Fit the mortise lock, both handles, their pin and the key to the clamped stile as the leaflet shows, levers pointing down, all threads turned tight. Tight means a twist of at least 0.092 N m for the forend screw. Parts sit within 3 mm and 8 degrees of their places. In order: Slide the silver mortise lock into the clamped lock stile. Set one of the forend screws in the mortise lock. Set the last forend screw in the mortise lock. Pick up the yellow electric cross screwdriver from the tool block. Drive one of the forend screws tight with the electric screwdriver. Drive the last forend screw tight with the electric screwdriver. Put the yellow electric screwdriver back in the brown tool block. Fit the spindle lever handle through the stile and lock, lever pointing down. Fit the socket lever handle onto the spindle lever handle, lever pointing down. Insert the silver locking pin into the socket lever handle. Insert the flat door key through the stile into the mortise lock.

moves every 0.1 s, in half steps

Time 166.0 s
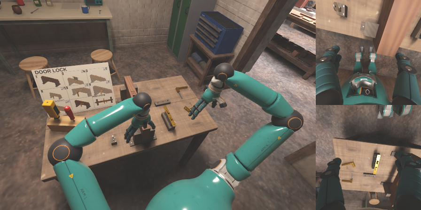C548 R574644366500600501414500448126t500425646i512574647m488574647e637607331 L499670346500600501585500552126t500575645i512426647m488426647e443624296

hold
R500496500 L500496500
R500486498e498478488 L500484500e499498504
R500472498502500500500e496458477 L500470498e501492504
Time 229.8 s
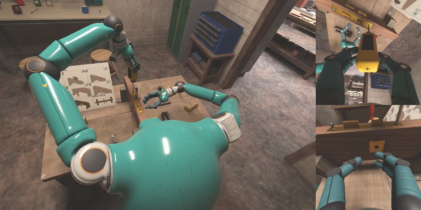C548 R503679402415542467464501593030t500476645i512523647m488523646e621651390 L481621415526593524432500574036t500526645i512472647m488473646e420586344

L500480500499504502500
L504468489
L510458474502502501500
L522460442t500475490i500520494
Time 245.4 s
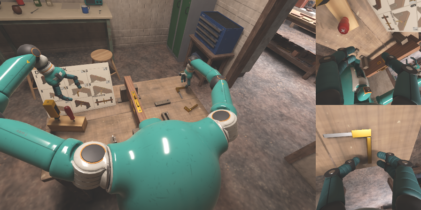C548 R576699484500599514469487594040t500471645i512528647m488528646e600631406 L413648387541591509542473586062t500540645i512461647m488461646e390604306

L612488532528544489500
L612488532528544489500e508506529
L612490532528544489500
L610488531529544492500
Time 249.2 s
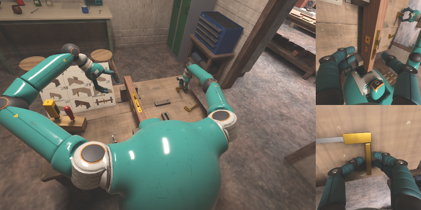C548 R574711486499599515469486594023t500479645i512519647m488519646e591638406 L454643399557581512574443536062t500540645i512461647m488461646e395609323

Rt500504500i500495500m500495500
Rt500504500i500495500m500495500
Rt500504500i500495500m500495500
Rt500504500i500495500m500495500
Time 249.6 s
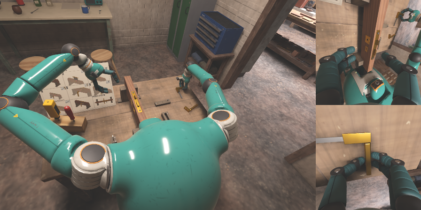C548 R574711486499599515469486594014t500483645i512514647m488514647e591638406 L454643399557581512574443536062t500540645i512461647m488461646e395609323

Rt500504501i500494500m500495500
Rt500503499i500496499m500497499
Rt500512494i500490495m500490495
Rt500520489i500483491m500484492
Rt500523488i500482491m500483492
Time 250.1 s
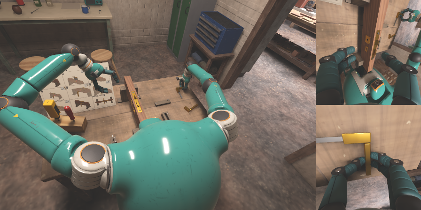C548 R574711486499599514469486594009t500486645i512511646m488511646e591638406 L454643399557581512574443536062t500540645i512461647m488461646e395609323

R500488500i500482492m500482492
R500470500
R499454502
R499450502m500483492
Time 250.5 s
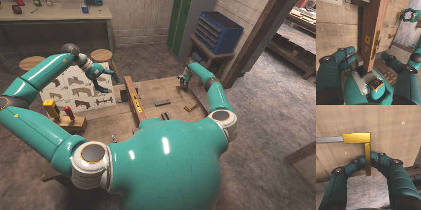C548 R574706486499599515469486594008t500486645i512511646m488511646e594635406 L454643399557581512574443536062t500540645i512461647m488461646e395609323

R498464499
R498482499 L500502500
Re499490502
hold
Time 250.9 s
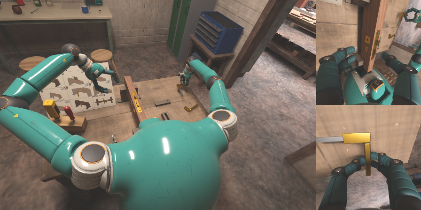C548 R574701486499599515468486594008t500486645i512511646m488511646e595632406 L454643399557581512574443536062t500540645i512461647m488461646e395609323

hold
hold
hold
R485488484495500509500 L515500506t500496500i500504499m500504500
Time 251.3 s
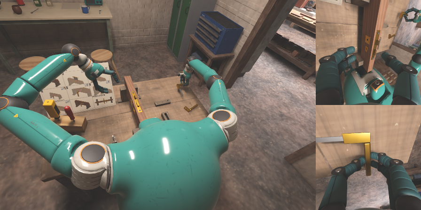C548 R573701486499599514469486594008t500486645i512511646m488511646e595632406 L455643399557581512574443536061t500540645i512461647m488462646e395609323

R467476468492498516500 L532500512t500495500i500505499m500505500
R455468455492496521500 L551500517t500495500i500505500m500505500
R445464447491496524500 L564500524t500495500i500505500m500505500
R441460441489496528500 L571498527t500497500i500502500m500502500
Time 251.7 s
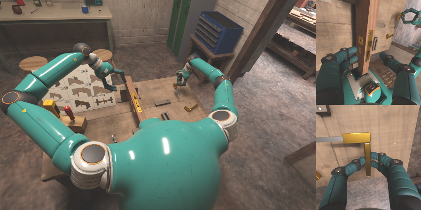C548 R565695477486599509468487594008t500486645i512511646m488511646e605630404 L464643403557581512574443536051t500535645i512466646m488467647e399610329

R441460441487496529500 L573500528t500489498i500508499m500508499e534492547
R440460443488496527500 L575500528t500497500i500502500m500502500e537490548
R440460443488496527500 L577500529t500492499i500507499m500507499
R440460443489496528500e528494487 L577500529t500504501i500498500m500498500
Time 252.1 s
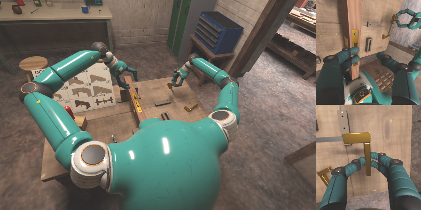C548 R550685462464593499468489594008t500486645i512511646m488511646e613629401 L483643410557581512574443536037t500527645i512472646m488472646e407608340

R440462443489496528500e524494488 L575498528i500498501
R440460443488496527500 L571498527
R440460443487496529500 L564500524
R440462443488496527500 L549502518
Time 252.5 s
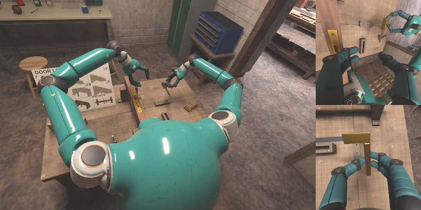C548 R537677449446584490467490594008t500486645i512511646m488511646e617629398 L497643415557581512574443536045t500532645i512469647m488470646e417607349

R440462443489496528500 L534500513
R438460443489496528500 L517500506
R442464444488496527500
R440462443488496527500e506510496
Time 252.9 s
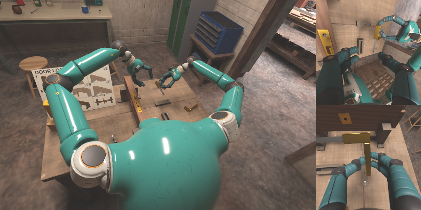C548 R524668436432571481466492594008t500486645i512511646m488511646e620631396 L500643417557581512574443536045t500532645i512469647m488469646e420607352

R443464447490496526500
R451468454492498522500
R464476465494498517500
R482488480496498509500
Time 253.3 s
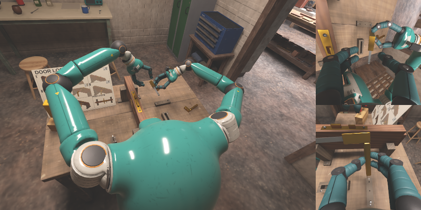C548 R515662427423559476465492593008t500486645i512511646m488511646e621634396 L500643417557581512574443536045t500532645i512469647m488469646e420607352

R494496493 L500500500
hold
hold
L510510508503502499500
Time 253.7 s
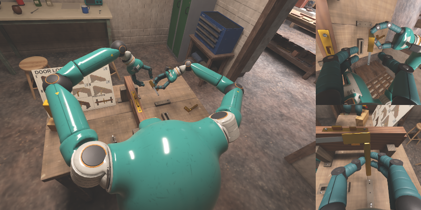C548 R515662426422558476465492593008t500486645i512511646m488511646e620634396 L501643417557581513574443536045t500532645i512469647m488469646e420607352

L519522518503504499500
L524528522503504499500
L523526519
L518524513502502501500
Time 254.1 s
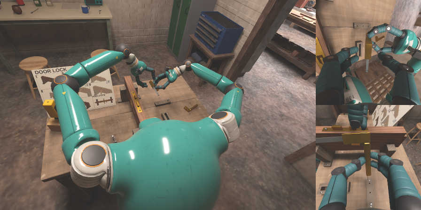C548 R515662426422558476465492593008t500486645i512511646m488511646e620634396 L505649421558581512574442533045t500532645i512469647m488469646e424611355

L514520508
L513518505
L512516502
L508510501
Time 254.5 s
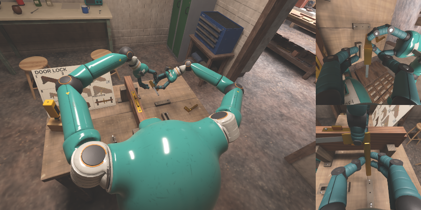C548 R515662426422558476465492593008t500486645i512511646m488511646e620634396 L508653422557581512575442533045t500532645i512469647m488469646e427613357

hold
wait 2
Lt500495500i500506499m500504500
hold
Lt500495500i500505500m500504501
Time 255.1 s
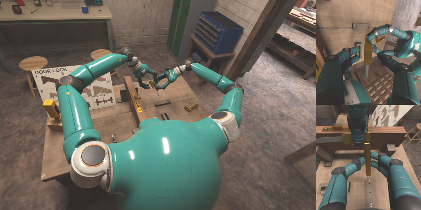C548 R515662426422558476465492593008t500486645i512511646m488511646e620634396 L508653422557581512575442533041t500530645i512472647m488471646e427613357

Lt500495500i500504500m500504500
Lt500495500i500504500m500504500
Lt500495500i500505500m500505500
Lt500496500i500504500m500505500
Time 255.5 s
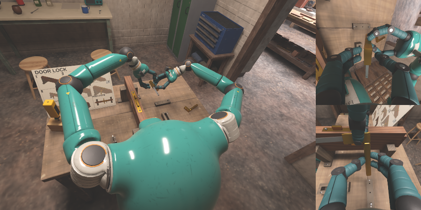C548 R515662426422558476465492593008t500486645i512511646m488511646e620634396 L508653422557581512575442533028t500523645i512478646m488476646e427613357

Lt500496500i500504500m500505500
Lt500496500i500504500m500505500
Lt500496500i500504500m500505500
Lt500496500i500504500m500505500
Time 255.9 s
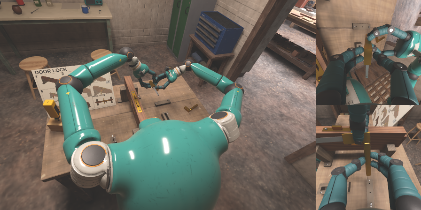C548 R515662426422558476465492593008t500486645i512511646m488511646e620634396 L508653422557581512575442533020t500518645i512482646m488481646e427613357

Lt500496500i500505500m500505500
Lt500501500i500501500m500501500
Lt500492497i500506498m500506498
Lt500482492i500513495m500513495
Lt500476488i500518492m500518492
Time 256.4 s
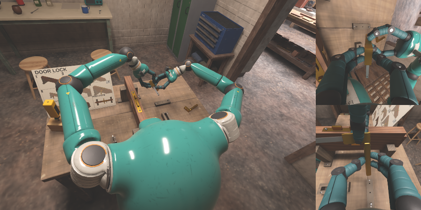C548 R515662426422558476465492593008t500486645i512511646m488511646e620634396 L508653422557581512575442533013t500515645i512484646m488485647e427613357

hold
Lt500478489i500519492m500519492
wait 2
Rt500512495i500491496m500492497
Rt500499500i500499500m500499500
Rt500498500i500501500m500501500
Rt500498500i500503500m500503500
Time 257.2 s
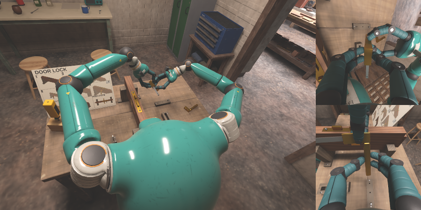C548 R515662426422558476465492593012t500483645i512512647m488512646e620634396 L508653422557581512575442533012t500514645i512485646m488485646e427613357

Rt500497500i500504500m500504500
Rt500492500i500510500m500510500
Rt500488500i500514500m500514500
Rt500491500
